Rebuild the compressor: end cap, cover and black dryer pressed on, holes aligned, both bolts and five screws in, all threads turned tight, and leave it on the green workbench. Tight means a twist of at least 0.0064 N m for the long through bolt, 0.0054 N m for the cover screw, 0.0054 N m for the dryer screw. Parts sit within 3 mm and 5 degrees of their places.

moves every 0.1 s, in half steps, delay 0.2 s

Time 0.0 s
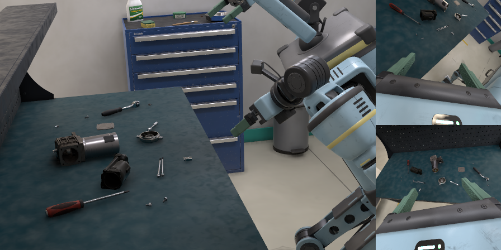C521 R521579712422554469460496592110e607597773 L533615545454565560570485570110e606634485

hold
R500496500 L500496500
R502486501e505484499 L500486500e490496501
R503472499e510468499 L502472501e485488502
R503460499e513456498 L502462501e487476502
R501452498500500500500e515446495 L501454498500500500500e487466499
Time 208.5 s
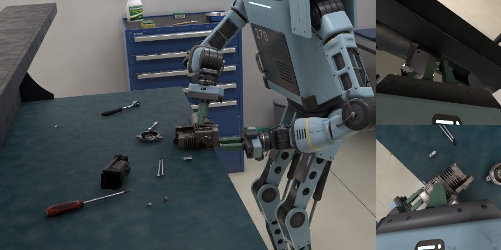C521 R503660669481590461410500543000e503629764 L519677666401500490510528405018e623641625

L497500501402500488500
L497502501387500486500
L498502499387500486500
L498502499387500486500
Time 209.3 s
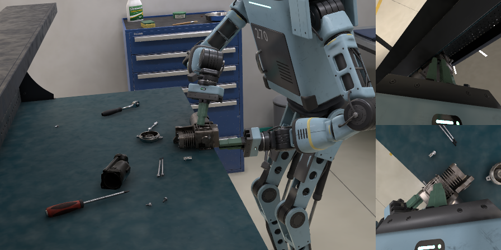C521 R503660669481590461410500543000e503629764 L519677666400500490504408461009e625642627

L499500497387498486500
L499500497385500485500
L499500497384500487500
L499500497386500488500
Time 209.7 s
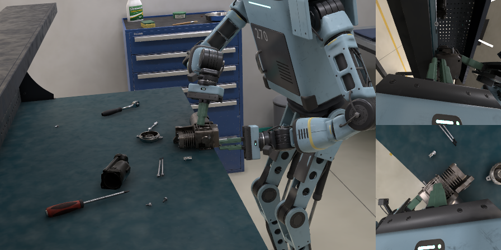C521 R503660669481590461410500543000e503629764 L519677666400500490496406535009e626642628

L499500497387498486500
L499500497387498486500e504502505
L499500497387500486500
L499500497387500486500
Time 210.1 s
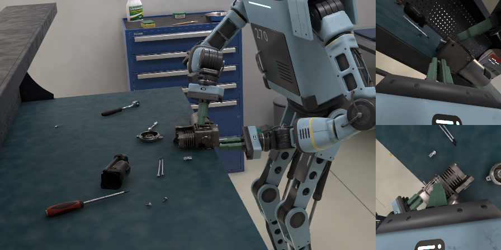C521 R503660669481590461410500543000e503629763 L519677666401500490490477597009e628643630

L499500497386500488500
L498500499384500487500
L500500500385500485500
L500500500387500486500
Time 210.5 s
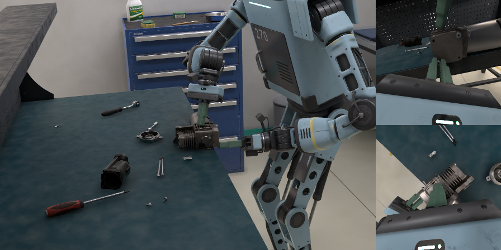C521 R503660669481590461410500543000e503629763 L519677666400499490492560579009e630643632

L500500500402500488510
L500500500483500497509
L500500500569500509500
L498502499606500514500
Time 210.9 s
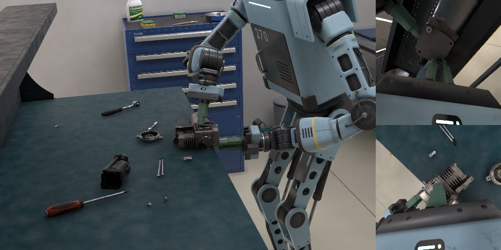C521 R503660669481590461410500543000e503629763 L519677666400500490496593535018e632644634

L498502499613500514500e485494482
L499500497615500515500
L499502497615500515500
L498502499613502514500
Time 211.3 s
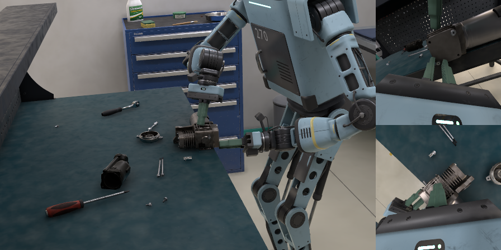C521 R503660669481590461410500543000e503629764 L519677666401499490491546588018e630643632

L498500499613502514500
L498500499616500513500
L498502499616500513500
L498502499613500514500
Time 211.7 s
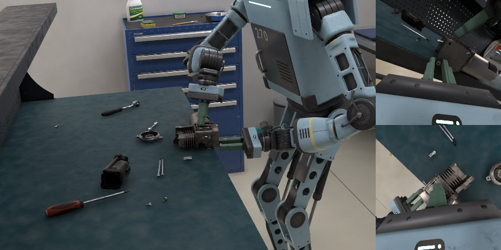C521 R503660669481590461410500543000e503628764 L519677666401500490491451587018e628642629

L498500499613500514500
L498500499615500515500e490498489
L498502499615500515500
L498502499613500514500
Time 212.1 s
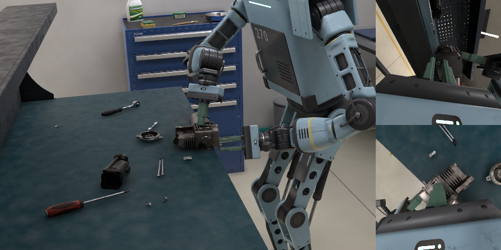C521 R503660669481590461410500543000e503629764 L519677666401499490499402519018e626642628

L500500500613502514500
L498500499615502515500
L499502497615500515500
L499502497613500514500
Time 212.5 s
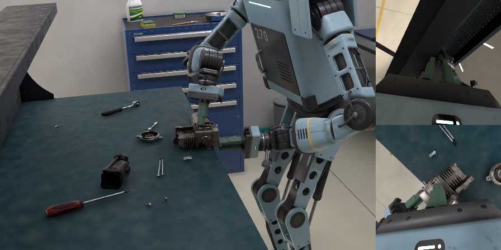C521 R503660669481590461410500543000e503629764 L519677666400499490506416446018e625642627

L498500499613502514500e492496490
L498500499616502513500
L498502499607500512500
L498502499566500507500
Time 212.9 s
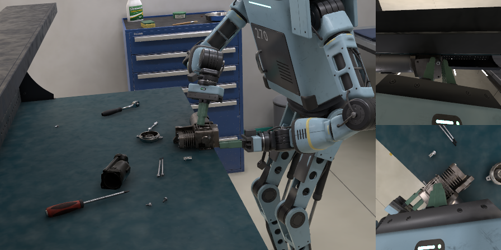C521 R503660669481590461410500543000e503629764 L519677666400499490510487401018e624641626

hold
L498500499503500502500
hold
L498500499500500500500
